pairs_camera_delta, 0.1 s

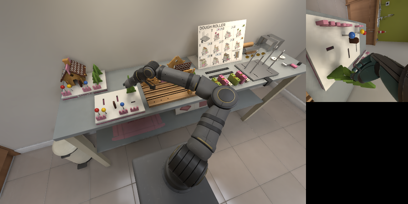R -134 -100 722, -19 -2 98, -92 36 -17, 3, tips 13 32 105, 18 48 105, 3 47 105. Base. Head -18 52. Camera 1471, 0 -62 -79

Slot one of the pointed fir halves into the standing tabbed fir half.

position x=+0 y=+4 z=+5 grip=-3 thumb thumb_x=+0 thumb_y=+13 thumb_z=-5 index index_x=+0 index_y=-7 index_z=-3 middle middle_x=+1 middle_y=-6 middle_z=-3 | base forward=+0 left=+0 turn_left=+0.0
